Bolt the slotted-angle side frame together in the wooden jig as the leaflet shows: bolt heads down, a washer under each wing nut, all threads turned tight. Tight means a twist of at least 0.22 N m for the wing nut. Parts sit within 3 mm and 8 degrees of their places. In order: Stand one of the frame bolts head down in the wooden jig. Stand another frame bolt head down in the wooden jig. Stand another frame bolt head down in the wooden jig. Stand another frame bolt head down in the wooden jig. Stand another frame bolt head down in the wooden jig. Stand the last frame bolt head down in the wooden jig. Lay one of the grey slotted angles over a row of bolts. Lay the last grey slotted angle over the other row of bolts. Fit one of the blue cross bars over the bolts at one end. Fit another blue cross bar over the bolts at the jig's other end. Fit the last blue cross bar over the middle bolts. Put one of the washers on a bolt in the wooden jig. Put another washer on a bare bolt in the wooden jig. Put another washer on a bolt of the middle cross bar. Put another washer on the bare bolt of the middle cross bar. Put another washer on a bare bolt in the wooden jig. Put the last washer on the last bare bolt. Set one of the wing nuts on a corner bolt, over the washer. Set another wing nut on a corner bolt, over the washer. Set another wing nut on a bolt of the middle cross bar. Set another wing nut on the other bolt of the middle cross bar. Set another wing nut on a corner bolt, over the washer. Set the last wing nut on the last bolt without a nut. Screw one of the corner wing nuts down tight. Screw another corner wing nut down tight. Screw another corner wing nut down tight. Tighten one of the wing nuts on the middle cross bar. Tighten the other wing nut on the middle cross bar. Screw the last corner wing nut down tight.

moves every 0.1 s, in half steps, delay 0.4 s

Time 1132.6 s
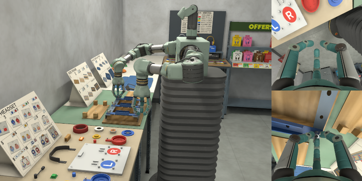C516 R464656743500600500409500541014t500485647i513508647m488507646e511576792 L503627584500600500507500600021t500519646i516491647m484491647e556561538

R504500501500640500500
R504500501500640500500
R504498501501640501500e510538495
R504498501501638501500i494498497m501496499
R504500498500638500500
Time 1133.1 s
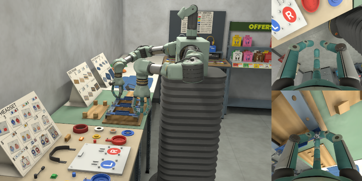C516 R465657743500600500472500596014t500484647i514506647m489508646e513581792 L503627584500600500507500600021t500519646i516491647m484491647e556561538

R503500500500638500500
R503500500500638500500
R503498500500638500500
R503498500500638500500
R501500499500640500500e508544483
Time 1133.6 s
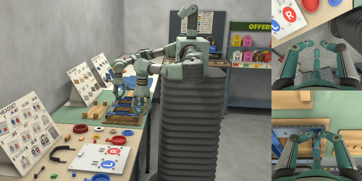C516 R465657743500600500572500570014t500484647i513506646m488507646e515589792 L503627584500600500507500600021t500519646i516491647m484491647e556561538

R501500499500640500500
R501500501500640500500t500506498i496497498
R501498501500638500500
R501498501500636500500e501522484
R501500501500634500500e498510490
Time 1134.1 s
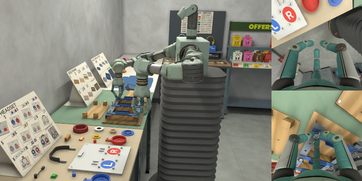C516 R465657742500600500596500470014t500484647i512507646m488507646e517596790 L503627584500600500507500600021t500519646i516491647m484491647e556561538

R501500501500632500500e495502493
R500500503500632500500e496500496
R500498503500632500500e496500496
R502498504500632500500
R502498504500634500500e502518489
